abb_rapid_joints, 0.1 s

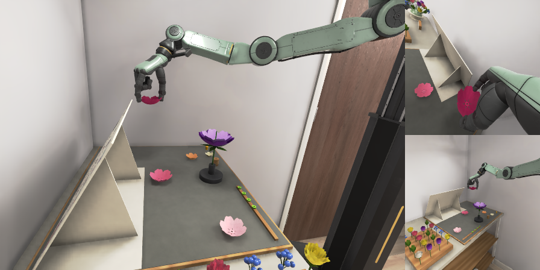R joints 1 66 35 29 -78 -53, 865 100 277, 0 0 -100, 62 78 0, 50, tips 20 8 149, 20 102 150, 8 52 83, -13 50 74. Torso joints 745. Base. Camera 578 836 391, 9 -95 -31, -99 -13 9
MoveAbsJ [0.6,65.7,35.0,28.9,-77.9,-52.6], vmax, fine, tool0;
g_MoveTo 49.9;
Set_thumb [19.6,8.1,149.1];
Set_index [19.7,101.7,150.3];
Set_middle [8.1,52.5,83.1];
Set_ring [-13.3,49.7,73.8];
Set_torso [745.5];
Set_base [0.0,0.0,0.0];

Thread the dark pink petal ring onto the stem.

MoveAbsJ [0.6,66.3,33.7,29.0,-77.4,-52.9], vmax, fine, tool0;
g_MoveTo 35.3;
Set_thumb [19.7,11.1,149.1];
Set_index [20.3,98.3,150.5];
Set_middle [8.1,52.5,83.9];
Set_ring [-13.3,49.7,73.7];
